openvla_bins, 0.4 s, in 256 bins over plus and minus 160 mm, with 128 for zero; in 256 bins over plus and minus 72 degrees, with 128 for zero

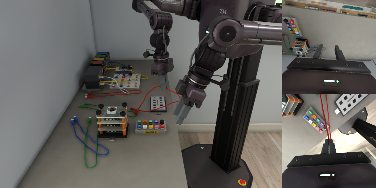R 106 -33 993, 14 91 38, 63 -38 68, 3. L 118 70 697, -35 83 44, 0 47 -89, 40. Base. Camera 640, -3 -88 -47

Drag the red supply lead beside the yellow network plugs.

119 93 165 127 100 113 0 128 128 128 128 128 128 93 128 128 128
